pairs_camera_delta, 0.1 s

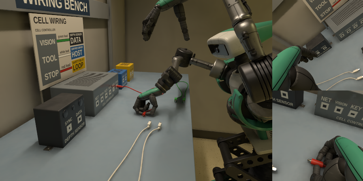R 33 112 884, -12 99 -11, -96 -9 27, 2, tips 18 33 106, 18 58 108, 7 44 74, -10 40 66, -21 40 59. L 91 -162 612, 0 95 30, 98 6 -20, 96, tips 15 12 123, 21 -106 124, 4 -106 125, -13 -107 122, -28 -104 102. Base. Camera 370, 0 -95 -30

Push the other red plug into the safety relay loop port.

R: position x=+0 y=+0 z=+0 rotation rx=+0.0 ry=+0.0 rz=-0.1 grip=-2 thumb thumb_x=+1 thumb_y=+9 thumb_z=-5 index index_x=+2 index_y=-10 index_z=-6 middle middle_x=+0 middle_y=+0 middle_z=-3 ring ring_x=+0 ring_y=+0 ring_z=-3 little little_x=+0 little_y=+0 little_z=-2 | L: position x=-1 y=+0 z=+0 | base forward=+0 left=+0 turn_left=+0.0
